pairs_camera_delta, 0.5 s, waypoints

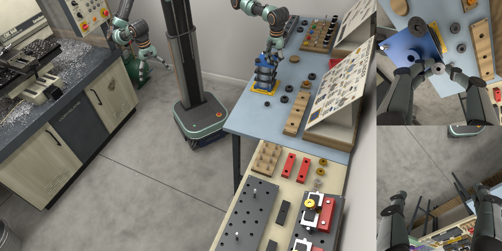R -173 -270 1316, 22 72 66, 89 -42 16, 126, tips 0 -75 146, 12 74 147, -12 74 147. L 433 -329 1311, 15 65 74, 54 57 -61, 19, tips 0 19 145, 12 -17 146, -12 -18 147. Base. Camera 1866, -15 -66 -74

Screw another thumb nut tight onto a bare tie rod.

R: position x=+0 y=+0 z=+0 rotation rx=-0.3 ry=-0.2 rz=+0.3 | L: position x=+0 y=-1 z=+0 rotation rx=+0.0 ry=-0.1 rz=-0.2 grip=+8 thumb thumb_x=+0 thumb_y=+4 thumb_z=+0 index index_x=+0 index_y=-4 index_z=+0 middle middle_x=+0 middle_y=-3 middle_z=+0 | base forward=+0 left=+0 turn_left=+0.0
